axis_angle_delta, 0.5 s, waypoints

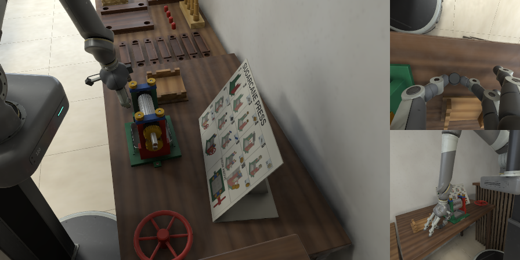R 187 470 38, 11 16 -98, -38 92 11, 22, tips 0 -25 176, 30 94 176, 0 20 178, -30 102 173. Base. Camera 532 -427 845, -6 68 -73, 100 9 0

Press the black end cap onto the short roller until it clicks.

position: 0.3 0.0 -0.1; rotation: -0.37 0.93 0.04 19.6; gripper: 0.7; thumb: 0.0 0.8 -0.3; index: 0.0 0.1 -0.1; middle: 0.0 -1.3 -0.4; ring: 0.0 -0.6 0.3
